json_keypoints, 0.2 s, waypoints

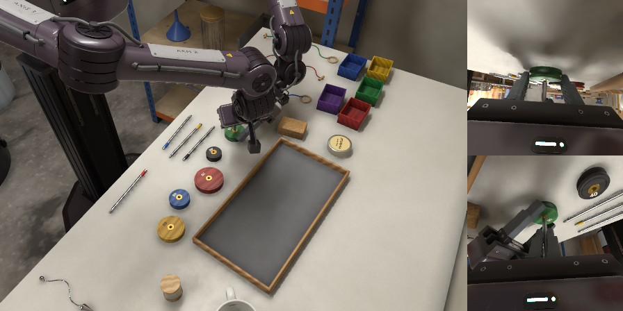R 427 128 860, -48 34 -81, -59 -81 1, 7. L 422 132 818, -28 -75 -60, 94 -34 0, 54. Camera 846 -446 1571, -38 51 -77, 81 59 0
{"right": {"points": [484.6, 87.1, 957.9, 435.3, 138.3, 860.3, 419.6, 116.7, 860.6]}, "left": {"points": [455.0, 222.8, 890.2, 456.7, 119.8, 818.3, 387.1, 145.1, 818.6]}}

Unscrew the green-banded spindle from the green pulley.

{"right": {"points": [489.3, 98.1, 958.3, 437.2, 147.2, 860.0, 418.8, 112.0, 860.2]}, "left": {"points": [455.7, 223.4, 890.7, 453.4, 122.3, 818.5, 392.7, 144.3, 818.6]}}
